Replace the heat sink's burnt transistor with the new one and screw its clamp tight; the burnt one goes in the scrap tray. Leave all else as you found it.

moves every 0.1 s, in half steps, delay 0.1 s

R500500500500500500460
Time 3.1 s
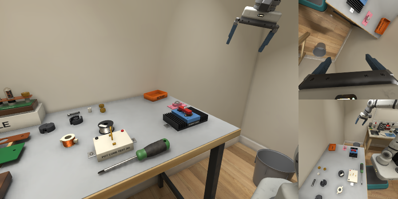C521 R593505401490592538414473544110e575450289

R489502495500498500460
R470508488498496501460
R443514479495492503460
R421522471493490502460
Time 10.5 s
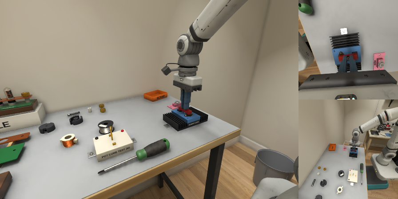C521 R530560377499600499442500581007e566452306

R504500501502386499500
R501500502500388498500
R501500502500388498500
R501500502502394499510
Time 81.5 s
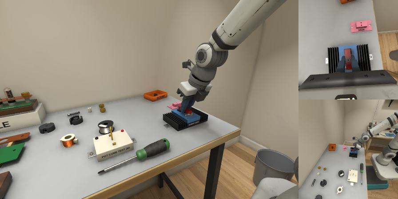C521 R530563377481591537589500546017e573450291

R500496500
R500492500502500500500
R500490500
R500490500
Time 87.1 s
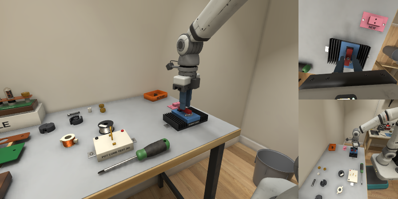C521 R531560377500600500569500572025e566452306

hold
hold
hold
R500500500500500500475
hold
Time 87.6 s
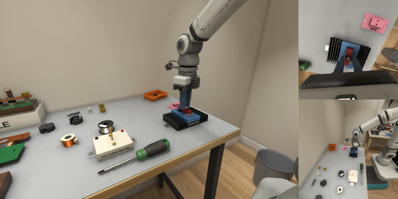C521 R531560377500600500567500574025e566452306

hold
hold
hold
hold
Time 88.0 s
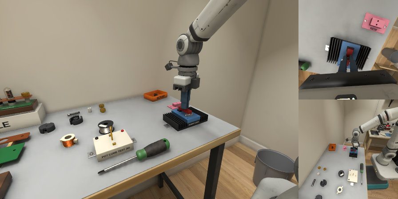C521 R530560377500600500567500574008e566452306

R500500500500524500500
R500500500500568500500
R500500500498604500500
R500500500498618500500
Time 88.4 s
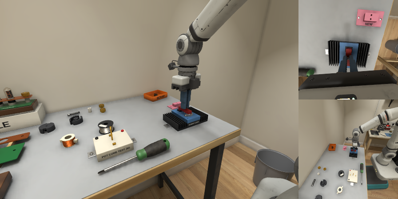C521 R530560377500600501586500552008e566452306

R500500500500620502500
R500500500500620502500
R500500500500620502500
R500500500500620500500
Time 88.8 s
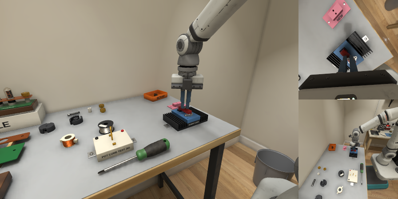C521 R530560377500600500593500463008e566452306

R500500500500620500500
R500500500500620500500
R500500500500620502500
R500500500500620502500
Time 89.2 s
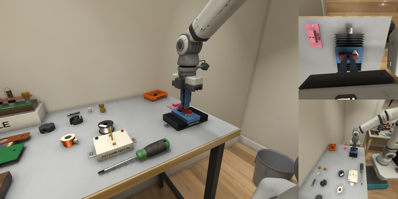C521 R531560377500600500535500406008e566452306

R500500500500620502500
R500500502500620500500
R500500502500620500500
R500500502500618500500
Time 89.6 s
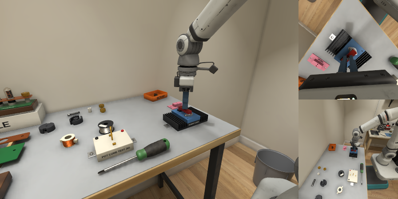C521 R531560377500600500465500406008e566452306

R500500502500594502510
R500500502500552502507
hold
hold
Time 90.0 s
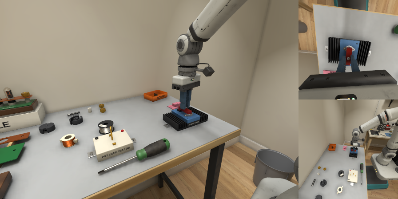C521 R530560377500600500422500438015e566452306

R500500500500474498500
R500500500500430498500
R500500500500394500500
R500500500500380500500
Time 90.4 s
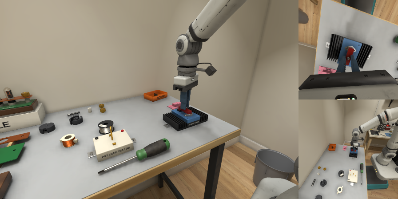C521 R530560377500600500452500412015e565452306

R500500500500378500500
R500500498500378500500
R500498498500380500500
R500498500502380500500
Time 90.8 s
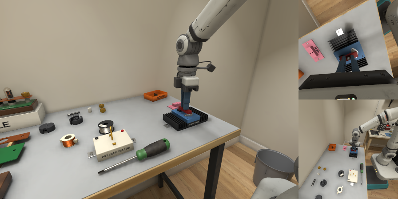C521 R531560377500600500533500406015e566452306

R500500500502378500500
R500500500500378500500
R500500500500378498500
R500500500500380498500
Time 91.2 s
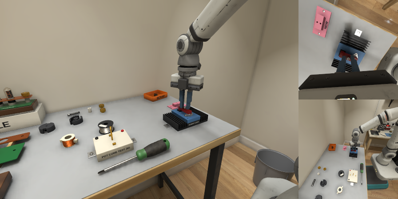C521 R530560377500600500592500461015e566452306

R500500500500378498500
R500498500500378500500
R500498500500378500500
R500500500500380500500
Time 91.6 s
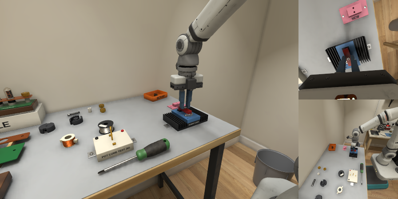C521 R530560377500600500590500543015e566452306

R500500500500380500500
R500500500500378500500
R502500500502378500500
R502500500502378499500
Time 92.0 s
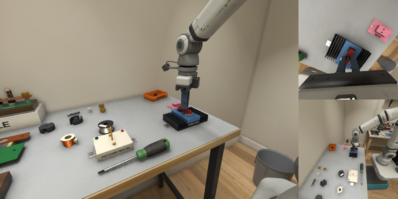C521 R530560377500600500539500592015e566452306

R500500500502380499500
R498498500500380498500
R500500500500378500500
R500500500500378500500
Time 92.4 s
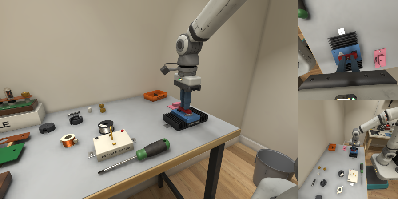C521 R530560377500600500449500586015e566452306

R500500500500378500500
R500498500500380500500
R500500500500380500500
R500500500502378500500
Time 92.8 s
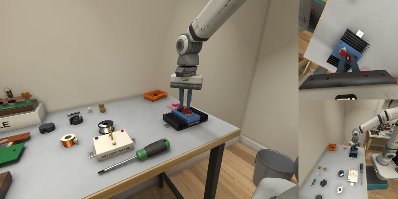C521 R530560377500600500405500530015e566452306

R500500500502402500500
R500500500500448500500
hold
R500500500
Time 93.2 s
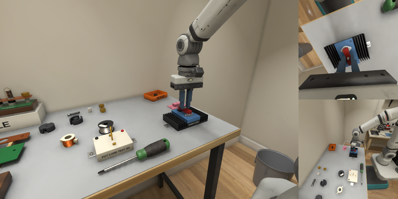C521 R530560377500600500403500476015e565452306

hold
R502498500500500500485
R500500500
hold
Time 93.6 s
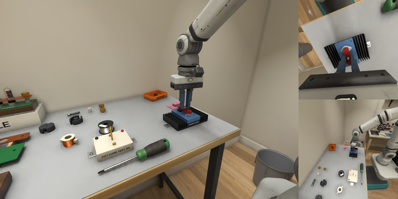C521 R530560377500600500403500476009e566452306

hold
R500500500500508500500
R500500500500546500500
R500500500500590500500
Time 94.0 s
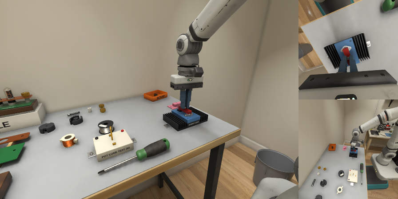C521 R530560377500600500401500487008e566452306

R500500498500616500500
R500500498500620500500
R500500500500620500500
R500500500498622500500
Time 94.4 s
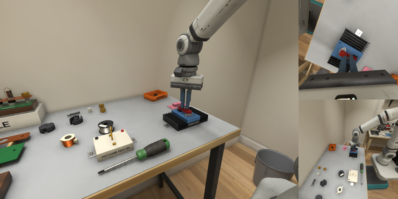C521 R531560377500600500416500554008e566452306

R498500500500622502500
R498500500500622502500
R498500500500620502500
R498500500500622502500
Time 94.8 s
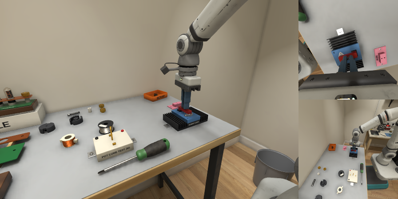C521 R531560377500600500494500600008e566452306

R498500501500622502500
R498500501500622500500
R498500501498620501500
R500500502500620502500
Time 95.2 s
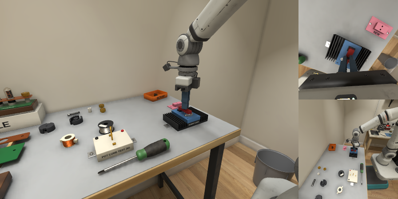C521 R531560377500600500570500571008e566452306

R500500502500622502500
R500500502500622500500
R500500502500622500500
R500500502500620500500
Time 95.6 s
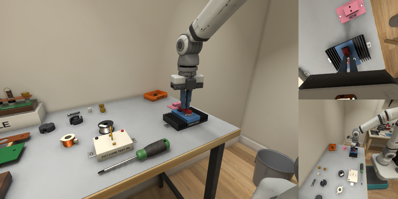C521 R530560377500600500600500506008e566452306

R500500502500622500500
R501500502500622500500
R501500502500622500500
R501500502500620500500
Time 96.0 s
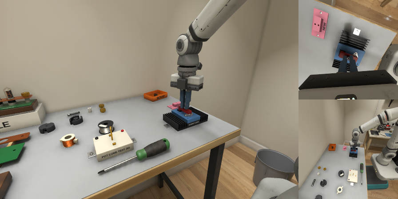C521 R530560377500600500564500423008e566452306

R501500502500620500500
R502500500500622500500
R502500500500622500500
R502500500500622500500
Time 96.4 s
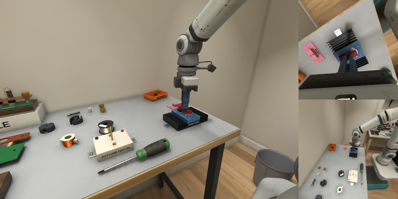C521 R530560377500600500485500401008e566452306

R502500500500620500500
R502500500500614500510
R502500499500574500507
R500500498500532500500
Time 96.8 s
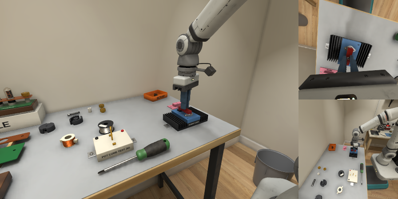C521 R531560377500600500424500436018e566452306

R500500500
R500500500500492500500
R500500500500454500500
R500498500500410500500
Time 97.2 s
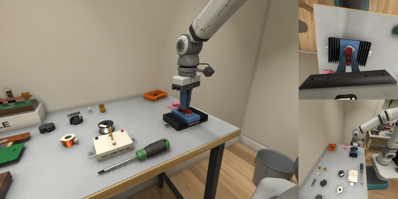C521 R531560377500600500429500429015e566452306

R500498500500384500500
R500500500500380500500
R500500500500380500500
R500500500500378498500
